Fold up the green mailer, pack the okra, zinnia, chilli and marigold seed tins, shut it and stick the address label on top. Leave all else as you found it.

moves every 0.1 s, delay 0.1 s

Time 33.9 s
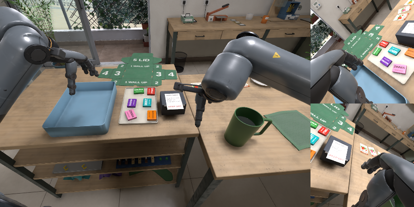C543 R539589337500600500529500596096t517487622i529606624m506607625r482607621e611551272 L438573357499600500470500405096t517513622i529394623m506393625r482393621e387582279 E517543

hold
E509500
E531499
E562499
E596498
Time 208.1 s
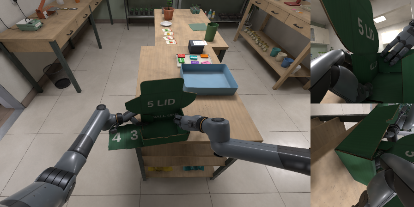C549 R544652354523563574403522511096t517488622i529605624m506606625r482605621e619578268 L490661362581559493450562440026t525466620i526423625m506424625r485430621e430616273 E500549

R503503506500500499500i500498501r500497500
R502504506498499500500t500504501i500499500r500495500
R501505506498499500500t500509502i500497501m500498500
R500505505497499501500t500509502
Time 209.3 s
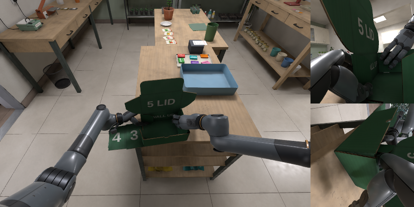C549 R541655356514570570402518502080t517503625i528600626m506599625r483596621e617575273 L490661362581559493450562440026t525466620i526423625m506424625r485430621e430616273 E500549

R498504503497498501500r500499500
R497504503497498501500
R497504503497498502500t499502500i500498500m500499500r500498500
R497504503497498502500m500499500
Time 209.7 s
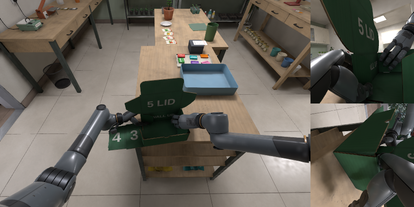C549 R540656356511573568401516499077t517504625i528597625m506597625r483595621e616573276 L490661362581559493450562440026t525466620i526423625m506424625r485430621e430616273 E500549

R498504502497498502500
R497504502497498502500m500499500r500499500
R498505502496498502500t500501500i500498500m500499500
R498505502496498502500
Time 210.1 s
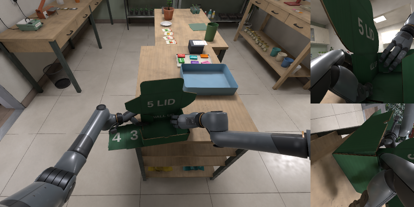C549 R538658356506576564401512495075t517505625i528596625m506596625r483593621e615571280 L490661362581559493450562440026t525466620i526423625m506424625r485430621e430616273 E500549

R499505502497498502500m500499500r500499500
R498504502497498502500t500501500m500499500
R498504502496498502500i500499500r500499500
R498504502496498502500t500502499i500498500m500499500r500499500
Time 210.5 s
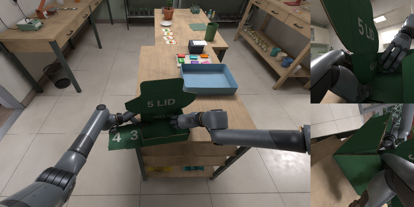C549 R537659356502579561401509492073t517506625i528595625m506596625r483592621e614569282 L490661362581559493450562440026t525466620i526423625m506424625r485430621e430616273 E500549

R498504502497498502500t500503499i500497500m500498500
Rt500505499i500497500m500497500r500498500
R500503502499499500500t500507500i500495500m500495500r500497500
Rt500509500i500493500m500494500r500495500
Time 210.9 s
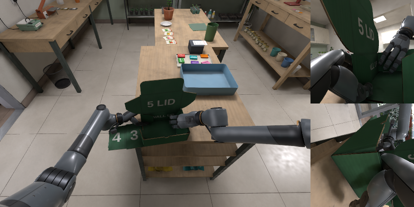C549 R536660356498581558401505489066t517510624i528592625m506593625r483591621e612566285 L490661362581559493450562440026t525466620i526423625m506424625r485430621e430616273 E500549

Rt501509499i499492500m500494500r500495500
Rt501509499i499490500m500494500r500495500
Rt501509498i499488499m500493499r501494500
Rt500510498i499488499m500493499r501494500
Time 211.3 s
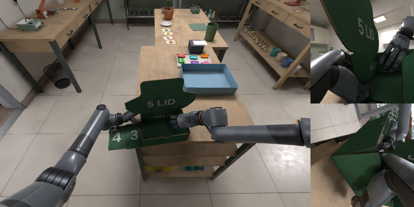C549 R536660356497581558401505488052t517519623i527589625m506587625r484586621e612566285 L490661362581559493450562440026t525466620i526423625m506424625r485430621e430616273 E500549

Rt500510498i499488499m500493499r501493500
R501502502t500509499i499490500m500493500r501493500
Rt500507499i499491499m500493500r501493500
Rt500506499i499491499m500494500r501494500
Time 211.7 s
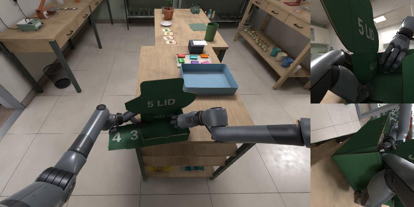C549 R536660356498581558401505488031t518531621i526578624m506578624r485578621e612566285 L490661362581559493450562440026t525466620i526423625m506424625r485430621e430616273 E500549

Rt500507498i499489498m500494499r500494500
Rt501508498i499488499m500495500
Rt501510497i499488498m500495499r500497500
Rt501511497i499487498m500495499r500498500
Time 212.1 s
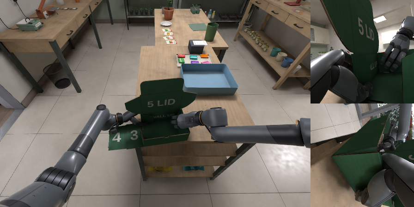C549 R536660356498581558401505488024t518533621i526575624m506573624r485571621e612566285 L490661362581559493450562440026t525466620i526423625m506424625r485430621e430616273 E500549

Rt501513496i499487497m500495499r500498500
Rt502513496m500494499r500498500
Rt502514495i499486497m500494499r500498500
Rt502514495m500494499r500498500
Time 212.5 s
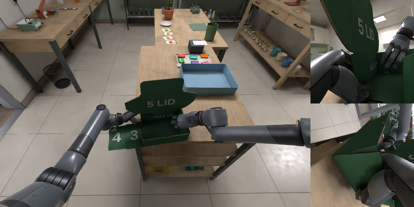C549 R536660356498581558401506488018t517536621i526572624m506570624r486568621e612566285 L490661362581559493450562440026t525466620i526423625m506424625r485430621e430616273 E500549

R500501501r500498500
R500500500t502514495m500495499r500498500
Rt502515495m500495499r500498500
Rt502516494i499489498m500495499
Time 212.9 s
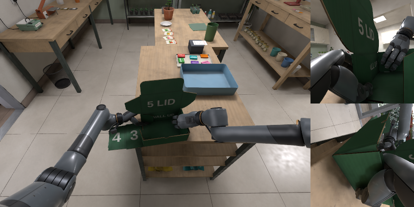C549 R536660356498581558401506489015t518537621i526569624m506568624r486566621e612566285 L490661362581559493450562440026t526466620i526423625m506424625r485430621e430616273 E500549

hold
Rt502516494
Rt502519492i499488497m500495498
Rt502518493i499490497
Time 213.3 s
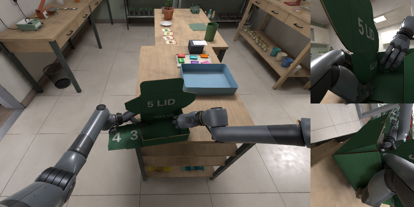C549 R536660356498582558401506489013t517537621i525567624m506566624r486565621e612566285 L490661362581559493450562440026t526466620i526423625m506424625r485430621e430616273 E500549

R500501501t503520491i499488496m500494498
R501500501t503523490i499487496m500494498
R502500501t503523489
Rt503524489i499485496m500492498r500497500
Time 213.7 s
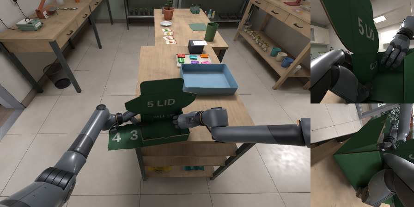C549 R537660356499582558401506489010t517539621i525566624m506565624r486565621e612566285 L490661362581559493450562440026t526466620i526423625m506424625r485430621e430616273 E500549

Rt504524489m500492498r500496500
hold
Rt504525488i499487495m500492497r500496500
Ri499488496r500495498
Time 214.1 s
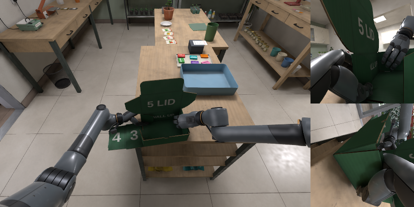C549 R537660356499582558401507489004t517541621i525561623m506562623r486562621e613565285 L490661362581559493450562440026t526466620i526423625m506424625r485430621e430616273 E500549

Rt504525488
R500501501r500495498
Rr500497499
Rt504524489i499490497m500494498
Rt503517493i500494498m500496499r500498499
hold
Rt502513495i500495499m500496499
R501501502503500501500t502513495i500496499m500497499r500499500
R502500502505500501500t501507497i500498499m500498499
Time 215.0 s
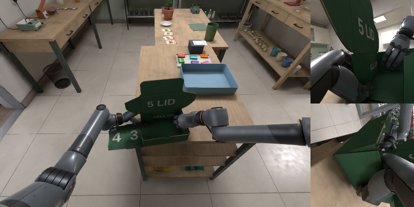C549 R537660356499582558401507489005t517540622i525561624m506562624r486561621e613565285 L490661362581559493450562440026t526466620i526423625m506424625r485430621e430616273 E500549

R503499503506500501500t500501500i500500499m500500499r500499500
R504499504507500501500t499500500m500501500r500500499
R505500503507500501500t499499500i500501500m500501500r500501500
R506501503506500501500t500498499i500502500m500502500r500502500
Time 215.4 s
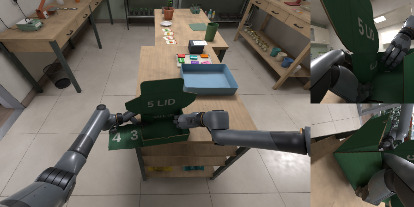C549 R538659357499577564401507490008t517539622i525563624m506563624r486562621e615570280 L490661362581559493450562440026t526466620i526423625m506424625r485430621e430616273 E500549

Rt500497500i500502501m500502500r500503500
Rt500496500i500503500m500503500r500504500
Rm500503499
Rt500499500i500502500m500502500r500501500
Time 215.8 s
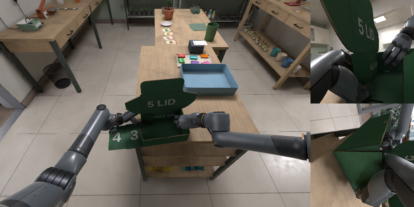C549 R538658357499575567401507491014t517536622i525566624m506566624r486566621e616574277 L491661362581559493450562440026t526466620i526423625m506424625r485430621e430616273 E500549

R505505502t500499500i500501500m500499500
R505508502t500495501i500499500
R506510502t500494501
R507513502t500494501
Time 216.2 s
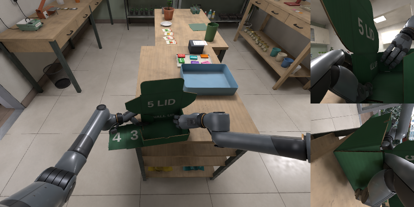C549 R538658357499575567401507491017t517533622i525567624m506566624r486567621e616574277 L491661362581559493450562440026t525466620i526423625m506424625r485430621e431616274 E500549

R507514503t500496501
R508514503i500500501m500501501
R508515503
R508516503t500499500
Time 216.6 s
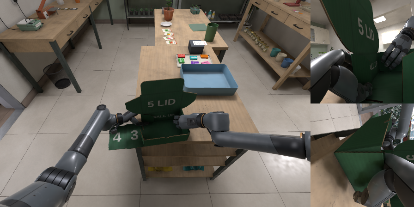C549 R538659357499576565401507491022t517528623i525566625m506566625r486567621e616574278 L491661363581558494450563440026t525466620i526423625m506424625r485430621e431616274 E500549

hold
hold
hold
hold
R507516504
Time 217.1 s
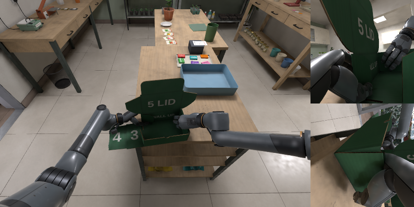C549 R538659357500577564401507491023t517527623i525566625m506567625r486567621e616573279 L491661363581558494450563440026t525466620i526422625m506424625r485430621e431616274 E500549

hold
hold
R506515503 L502504501493496501500t494515503i500502500
R505514503 L504497503487492500500t498505502i500501500
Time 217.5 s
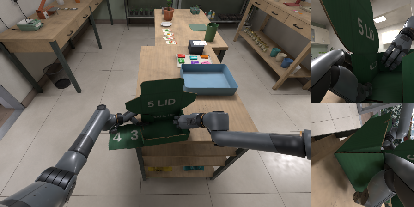C549 R538659357500577564401507491023t517527623i525566625m506567625r486567621e615573280 L491661363581558494450563440026t525466620i526422625m506424625r485430621e431616274 E500549

R503513502 L504492504485491499500t501499500i500498500
R502513502 L503488504485490498500t503496499i500497500m500498500r500498500
R501511502 L499490501486490496500t502498499i500496500m500497500r500497500
R502510501 L495494497487490494500t501497499i500499500m500499500r500499500
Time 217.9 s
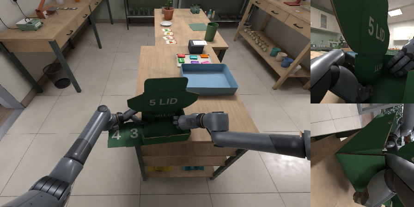C549 R537660356499576565401507491022t517527623i525565625m506567625r486567621e615574278 L492657362583555492461547421030t525469621i526422625m506423625r485429621e426619265 E500549

R501510501i500502500 L492497495488489492500t500500499i500498500m500498500r500498500
L492498494488489492500t498513501i501493500m500494500r499490500e491505479
Ri500503500 L491499494488490493500t494520502i500495500m500495500
L491499494488490493500t493516502i500501500m500501500r500496500
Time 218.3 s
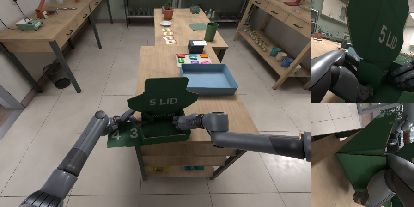C549 R537660356499576565401506490022t517527623i525565624m506567625r486567621e615574278 L489655360589546496477536410034t525471621i527419625m506420625r485425621e424620258 E500549

Rt500500501 L492499494488490493500t495510502i500501500m500501500r500497500
Ri500503501 L493499494488490492500t497504501i500502500m500501500
L492499494488489492500m500498500
L489498494489489494500t499502500i500499500m500498500r500498500
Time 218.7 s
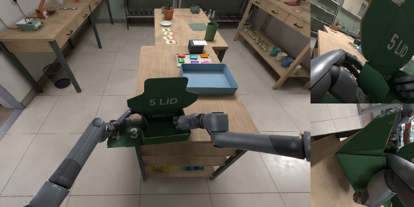C549 R537660356499576565401507490023t517527624i525566624m506567625r486567621e615574278 L485653357594534503497518402053t518488624i527418625m506419625r484418621e419621247 E500549

L482496495490488500500t499502500i500498500m500497500r500498500
L476493495491487505500t499502500r500498500
L473490494492486507500t499503500i500497500m500497500r500497500e494498471
Rt500500499 L474490495493487507500
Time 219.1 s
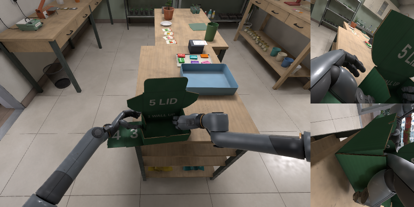C549 R537660356499576565401507490023t517527624i525566625m506567625r486567621e615574278 L476650354591537516515505401057t517490624i527416625m506416625r484416621e413619236 E500549

Ri500503500 L484495498495491505500
L494500501
Lt500501500
Ri500502501
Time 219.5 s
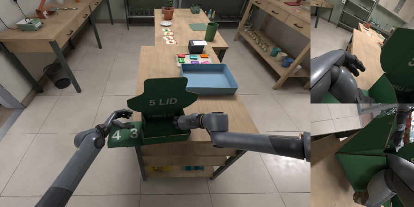C549 R537660356499576565401506490024t517527623i525567624m506567625r486567621e615574278 L470648353587544523525501403061t517492624i527414625m506414625r484414621e417621231 E500549

hold
hold
L502501502
L502502502
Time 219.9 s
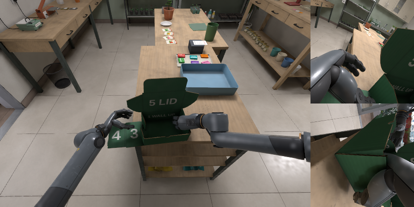C549 R537660356499576565401507490024t517527623i525567625m506567625r486567621e615574278 L470648353587543523525501403061t517492624i527414625m506414625r484414621e417621231 E500549

hold
hold
hold
R502509501t499501501 L499494491499503514500t500503500i500497500m500497500r500497500
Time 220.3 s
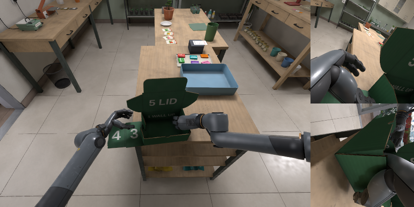C549 R537660356499576565401506490023t517527623i525567625m506567625r486567621e615574278 L470648354587543523525501403061t517492624i527414625m506414625r484414621e417621231 E500549

R501509501 L497487480499506529500
R501509501 L496484475499507535500t500505500i500495500m500495500r500495500
L498485475499507535500t500503500i500498500m500497500r500498500
L501486478499507535500t500505500i500495500m500495500r500495500
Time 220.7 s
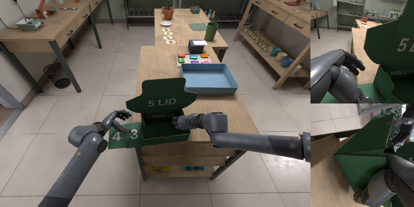C549 R536660356499576565401507490023t516527624i525568625m506567625r486567621e615574278 L468644343560578515514509401070t516497624i528410625m506410625r484410621e417620226 E500549

Rt501500499i500501500 L507486481499507534500t500503500i500498500m500497500r500497500
L518486486502503531500t500506500i501494500m500494500r499494500
L527487490505499529500t500503500i500497500m500497500r500497500
Ri500499500 L535487495507497527500t500506500i501494500m500494500r499494500
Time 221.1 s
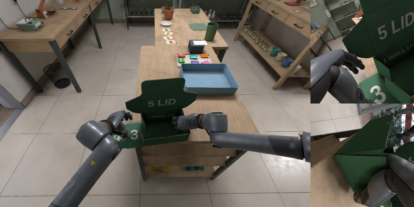C549 R536660356499576565401507490023t517528623i525568625m506567625r486567621e615574278 L471639337524596516505515401079t516501624i528406625m506405625r483405621e418621229 E500549

Rt500499500 L539488498508496526500t501503500i500497500m500497500r500497500
L540490500508496526500t501505500i501495500m500494500r499494500
Ri500499499 L539494501507497525500m500497500r500497500e529504536
L538503501505498516500t500505499i500495499m500494500r500495500e522501531
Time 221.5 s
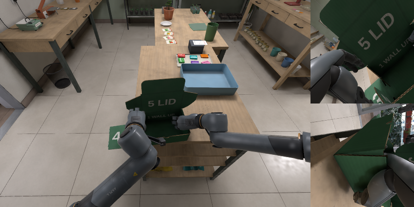C549 R536660356499576565401507490024t517527623i525567625m506567625r486567621e615574278 L487634336481594528502529404092t517508624i529399625m506399625r483399621e433625244 E500549

L537511501t500502500i500498500m500497500e513498529
L534519502t500505499i500495499m500495500r500495500e506496529
Ri500500501 L530524503e507496522
L521531502m500497500e506499509
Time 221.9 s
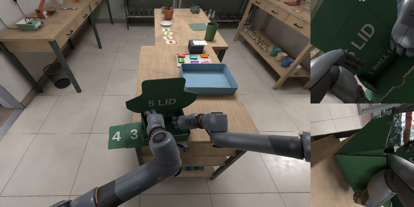C549 R536660356499576565401507490024t517527623i525567624m506567625r486567621e615574278 L500639336475592530501531405096t517511622i529395624m506395625r482395621e437624254 E500549

L512535501
Rt500500501 L504536501
L498534501
L486524500
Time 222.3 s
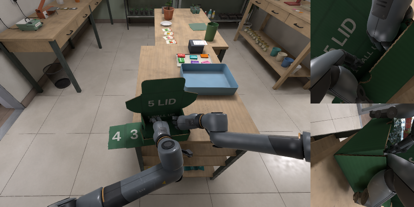C549 R536660356499576565401507490024t517526624i525567625m506567625r486567621e615574278 L504655336476592530501531405096t517513622i529395624m506393625r482393621e438624255 E500549

Rt501501500i500500499 L474511498e480500484
L468504498
L471501498
L496498500
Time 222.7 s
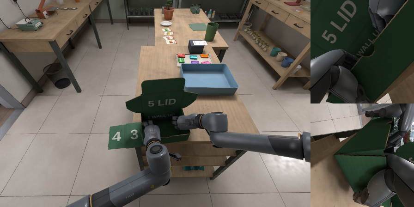C549 R536660356499576565401507490023t517527624i525566624m506567625r486567621e615574278 L492658335476592530501531405096t517513622i529395624m506393625r482393621e429624248 E500549

L521492502
Ri500500501 L523479502
Rt500500499 L510466501
L501459499e503500506
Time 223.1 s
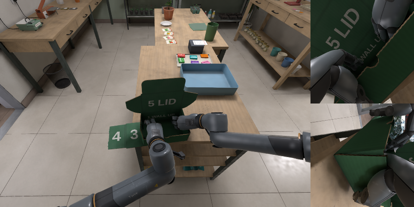C549 R536660356499576565401506490023t517527624i525567625m506567625r486567621e614574278 L498652335476592530501531405096t517513622i529395624m506393625r482393621e433625250 E500549

L498460498e502499507
Rt499500500 L499475500
hold
hold
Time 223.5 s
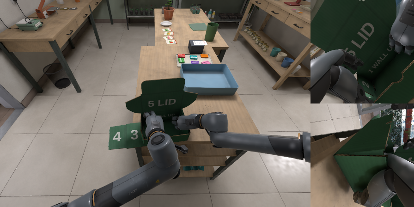C549 R536660356499576565401507490023t517527623i525567625m506567625r486567621e615574278 L498638334476592530501531405096t517513622i529395624m506393625r482393621e435624252 E500549

hold
L482495503505504496500
Ri500500499 L465489504510507491500
L458487505511508489500
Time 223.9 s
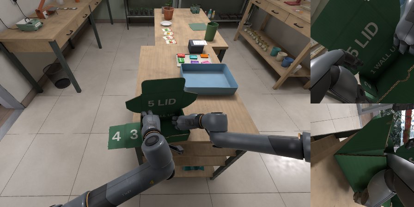C549 R536660356498576565401506490023t517527623i525567625m506567625r486567621e614574278 L493637334481592535499535406096t517513622i529395624m506393625r482393621e431624251 E500549

L461489506511508489500
Rt500499500 L473495510510508492500
L483500514508509494500e467482492
Ri500500501 L488504518507509495500e474484498
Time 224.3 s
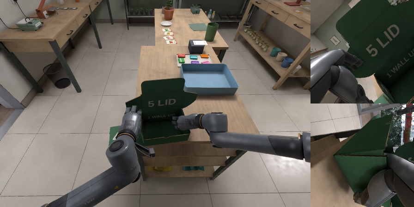C549 R536660356499576565401507490023t517527623i525566624m506567625r486567621e615574278 L480632338499587550494550413096t517513622i529395624m506393625r482393621e410617240 E500549

L490506520506509496500
L494507524505508497500
Rt500501501 L497506530505506498500
L500506533505504499500r500499499
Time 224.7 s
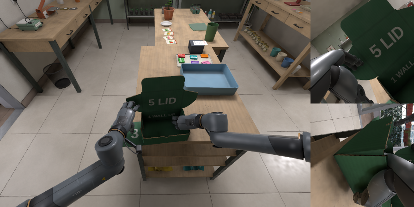C549 R536660356499576565401507490024t516526623i525566625m506567625r486567621e615574278 L477634347510582557486557419096t517513622i529395624m506393625r482394622e402612241 E500549

L501506529504503500500r500498499
Rt501501500 L500502502500498500500e502502500
Rt501502499 L500497471497492500500e500502482
Rt501503499 L501494456496489501500r500500501e503504471
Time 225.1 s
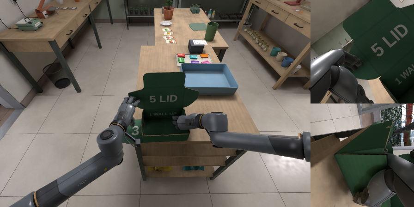C549 R536660356499576565401507491025t517525624i525566625m506567625r486567621e615574277 L476635352511580559486560421096t517513622i529395624m506393625r482393621e403612244 E500549

L500493458496489501500r500501500e507505471
L500497474496492500500r500501500e505503482
R502509501t500503499
hold
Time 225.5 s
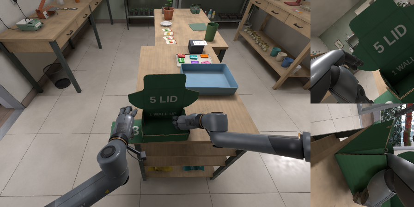C549 R536660356499576565401507491024t517526624i525566625m506567625r486567621e615574278 L476633337503583556497556417096t517513622i529395624m506393625r482393621e404614234 E500549

L501501502500500501500
L501500501
Ri500501499
Rt500504499
hold
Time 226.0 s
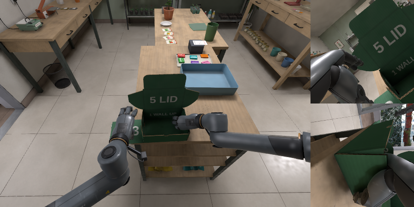C549 R536660356499576565401507491024t517526623i525567624m506567625r486567621e615574278 L476633337503583556496556417096t517513622i529395624m506393625r482393621e405614234 E500549

L500501501
Ri500500501 L490501492498496501500
L477501480496492503500
Rt501504500 L470503473495490504500
L469507471495489504500
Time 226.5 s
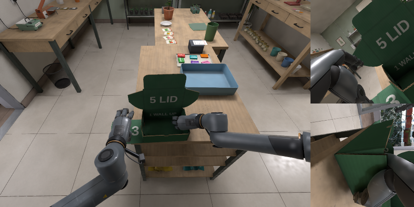C549 R536660356499576565401507491024t517527623i525567625m506567625r486567621e615574278 L471633333498584554500554416096t517513622i529395624m506393625r482393621e403613229 E500549

L469518467497491503500e487481466
L469530462499495502500e480471463
L470539460499497501500e481468465
Rt500504499 L472544462500497500500e486471472
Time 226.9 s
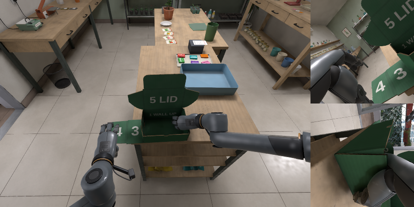C549 R536660356499576565401507491023t517527624i525567625m506567625r486567621e615574278 L457640318488586549508550414096t517513622i529395624m506393625r482393621e397605215 E500549

L480549475501497499500
Ri500500499 L489554491502496497500
L496555503502495496500
L499554507502496496500
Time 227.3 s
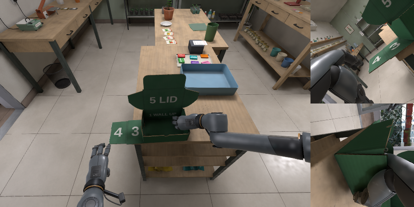C549 R536660356499576565401507491023t517527624i525567625m506567625r486567621e615575278 L448661307488585550514552416096t517513622i529395624m506393625r482393621e396599208 E500549

L500536505501497498500
L500515502
Ri500500501
hold
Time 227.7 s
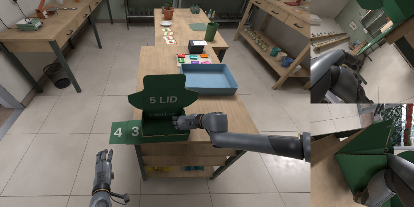C549 R536660356499576565401507491023t517527624i525567624m506567625r486567621e615574278 L448676309488585552519553418096t517513622i529395624m506393625r482393621e401606210 E500549

hold
Rt500503499
hold
L500500501
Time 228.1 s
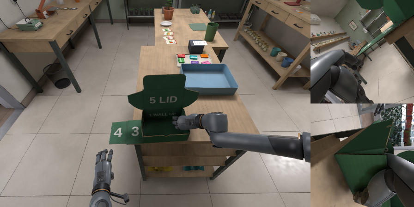C549 R536660356499576565401507491023t517527623i525566625m506567625r486567621e615574278 L448676308488585552519553417096t517513622i529395624m506393625r482393621e401606211 E500549

hold
Rt501503500
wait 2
L500503511
L500505521500499500500
Ri500501499 L500502523
